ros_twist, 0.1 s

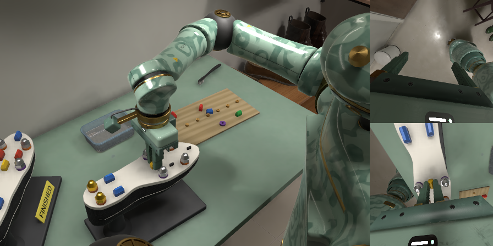R 458 -74 181, 1 1 -100, 76 -65 0, 11. L 201 580 300, 0 0 -100, 0 -100 0, 110. Base. Camera 273 466 787, 16 -74 -66, -97 -23 2

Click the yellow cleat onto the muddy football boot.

right_twist: {linear: {x: 0.002, y: 0.000, z: 0.061}, angular: {x: 0.00, y: 0.00, z: 0.00}}
right_gripper: {position: 0.000}
left_twist: {linear: {x: 0.000, y: 0.000, z: 0.000}, angular: {x: 0.00, y: 0.00, z: 0.00}}
left_gripper: {position: 0.110}
cmd_vel: {linear: {x: 0.000, y: 0.000}, angular: {z: 0.00}}
